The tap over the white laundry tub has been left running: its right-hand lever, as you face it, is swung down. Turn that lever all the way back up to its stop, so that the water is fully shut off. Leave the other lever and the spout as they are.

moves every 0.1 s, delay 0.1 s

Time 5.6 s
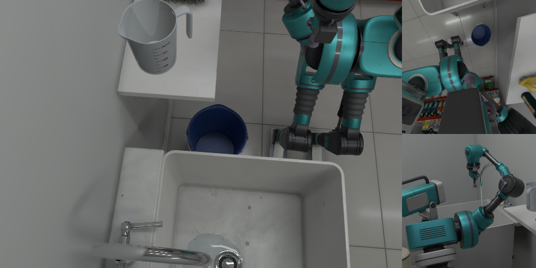C570 R554648353500600500400500509040e532638411

hold
R499500499
R497502495500502502500
R493505487500504504500
R487508479501506506500e497495485
R481512471501508509500e496494479
R476516464500510512500e496493474
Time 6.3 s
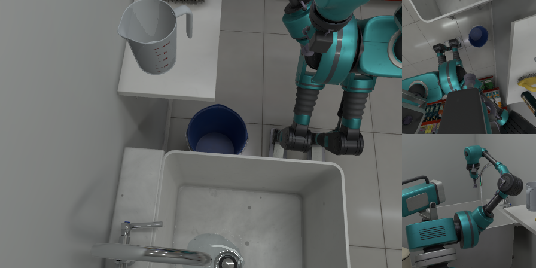C570 R550650348494600501401494514040e532636407

R471520459500510515500e496493470
R465524455499510518500e496494465
R461528452499510521500e495496461
R457531451499509522500e494499457
R454534451498507524500e494503455
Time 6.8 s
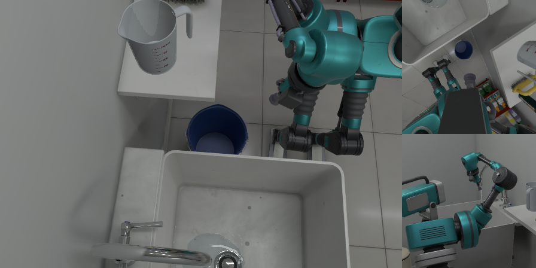C570 R535661327469595505410469531040e530633389

R452537452498504525500e494508454
R452539453498501525500e494512454
R453540455498499525500e494516455
R456541458498496524500e494520457
R460541462498493523500e494524461
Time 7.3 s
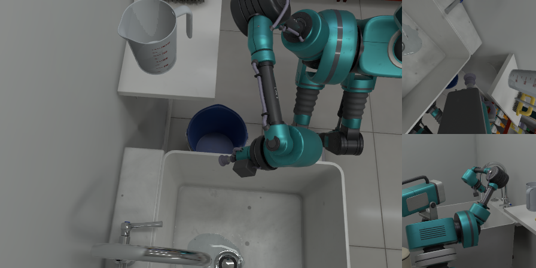C570 R506683299428569507438431539040e526638363

R465540466499491521500e495526465
R470539470500489518500e495526470
R475537474500488516500e496526474
R480534478501489514500e496525478
R484530482501490511500e497522483
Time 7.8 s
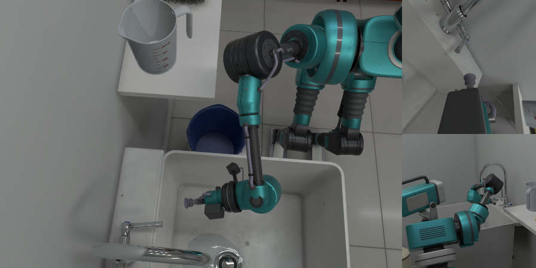C570 R489703282409541495460414532040e523652344

R488526486501490508500e498519486
R492520490501492506500e498514492
R495513494501495504500e498510495
R497507497
R499503499500499500500
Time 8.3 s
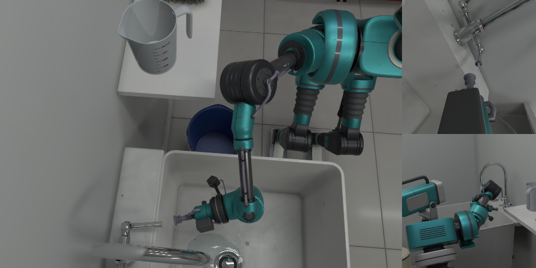C570 R482718274405525480471407524040e522662337

hold
hold
R494501499500499500500
R487502497
R482503496
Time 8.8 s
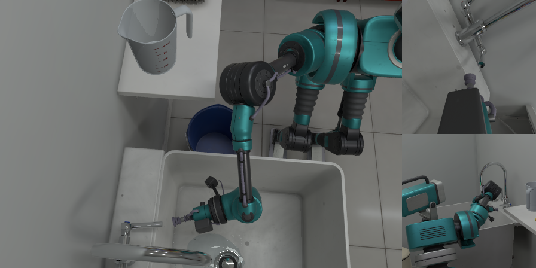C570 R480719274405524478471407523040e522662337

R480502495
R482498496
R487494498
R493489499
R495484499
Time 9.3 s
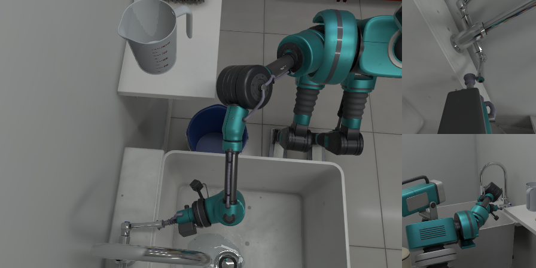C570 R471719272406524478471407523040e520665337

R493480498
R489479498
R486480498
R483480498e495499508
R481483498
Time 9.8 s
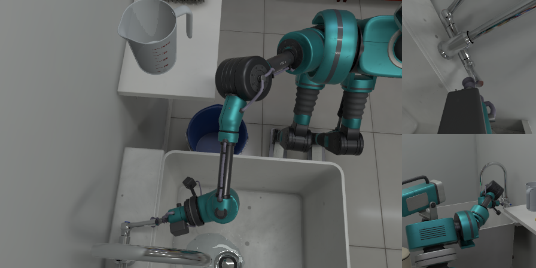C570 R466710272406525478471407523040e520662341

R479485498
R480488498
R481491498
R484494498
R486497498
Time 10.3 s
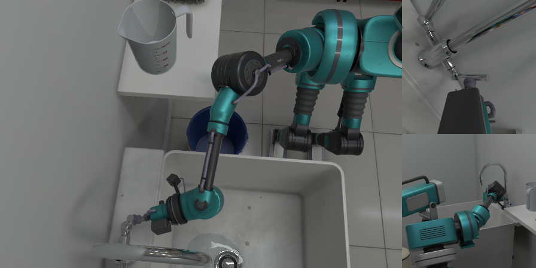C570 R457703272405524478471407523040e518663343

R489498498
R492498498
hold
hold
hold
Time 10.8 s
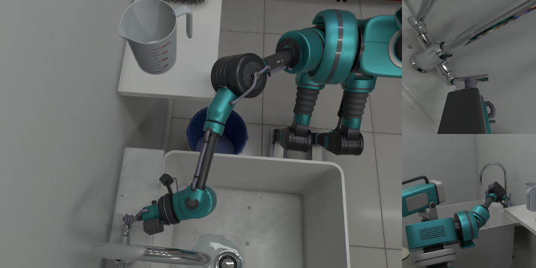C570 R453703272405524478471407523040e517664343

R502498498
R512497499
R524496501
R532495503e502488507
R534494505
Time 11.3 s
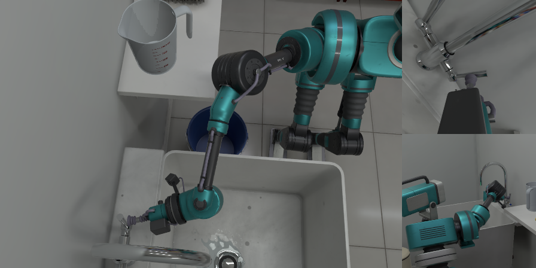C570 R457702271405524478471407523040e518661344

R533494507
R528493506
R520495505
R510498502
R503499500
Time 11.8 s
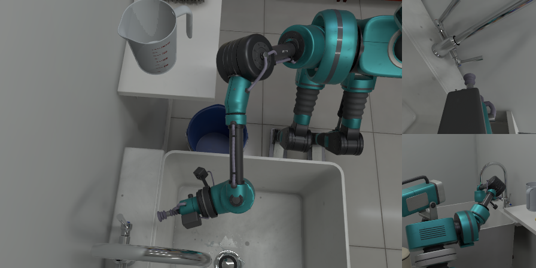C570 R474698274406524478471407523040e520654347

hold
hold
hold
hold
hold
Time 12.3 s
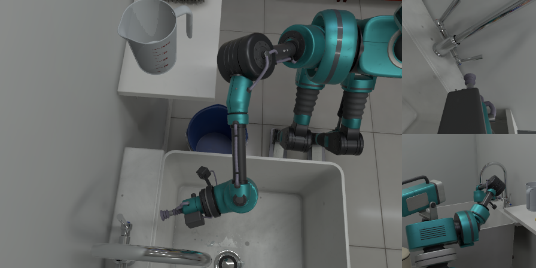C570 R476698275406524478471407523040e520654347

hold
hold
hold
hold
hold
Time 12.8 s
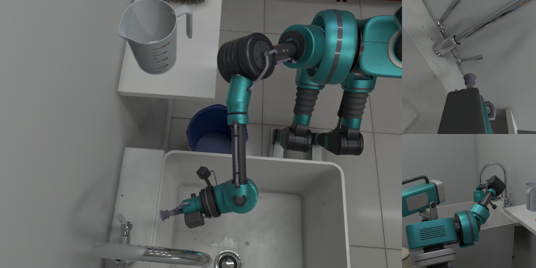C570 R476698275406524478471407523040e520654347

hold
hold
hold
hold
hold
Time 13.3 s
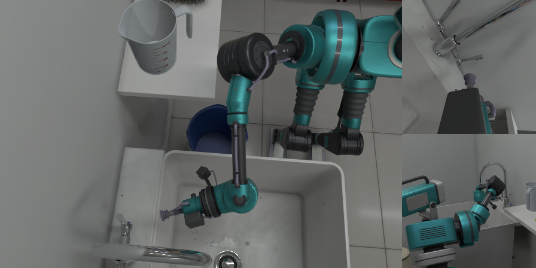C570 R476698275406524478471407523040e520654347

done
